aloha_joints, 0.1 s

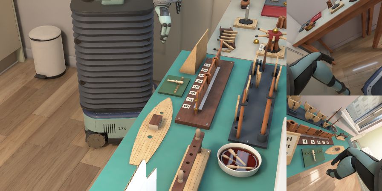R joints -49 59 60 125 87 -120 115, 178 -636 162, -15 -1 -99, 9 -100 0, 7, tips 12 25 105, 13 53 105, 5 37 62. L joints -7 12 -21 142 42 -115 60, 292 142 -19, -23 -13 -96, -97 9 22, 81, tips 13 10 103, 18 -89 104, 3 -90 105. Torso joints 176. Base. Camera 47 -1944 764, 4 84 -54, 100 -5 -1
[-0.126, 0.205, -0.360, 2.472, 0.741, -2.010, 1.055, 1.00, 0.013, 0.010, 0.103, 0.018, -0.089, 0.104, 0.003, -0.090, 0.105, -0.849, 1.034, 1.053, 2.181, 1.518, -2.098, 2.008, 0.09, 0.012, 0.025, 0.105, 0.013, 0.053, 0.105, 0.005, 0.037, 0.062, 0.176, 0.000, 0.000, 0.000]

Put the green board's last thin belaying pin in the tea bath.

[-0.126, 0.206, -0.359, 2.473, 0.742, -2.010, 1.054, 1.00, 0.013, 0.010, 0.103, 0.018, -0.089, 0.104, 0.003, -0.090, 0.105, -0.850, 1.034, 1.054, 2.182, 1.520, -2.099, 2.009, 0.09, 0.013, 0.026, 0.104, 0.013, 0.053, 0.105, 0.005, 0.037, 0.062, 0.176, 0.000, 0.000, 0.000]
